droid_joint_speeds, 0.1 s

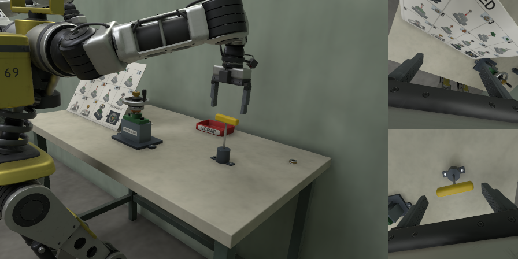R joints 121 55 -122 94 -73 83 -148, 465 -319 187, 0 0 -100, 0 -100 0, 104. L joints 0 106 19 99 121 -94 36, 371 409 309, 14 -23 -96, 32 -91 27, 110. Torso joints 364. Base. Camera -297 -838 388, 72 62 -30, 66 -74 6

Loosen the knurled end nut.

[-0.01, 0.01, -0.01, 0.01, -0.01, -0.02, 0.00, 0.05, 0.73, -0.64, -0.44, 0.19, -0.20, -0.17, 0.24, 0.00, 0.007, 0.000, 0.000, 0.00]
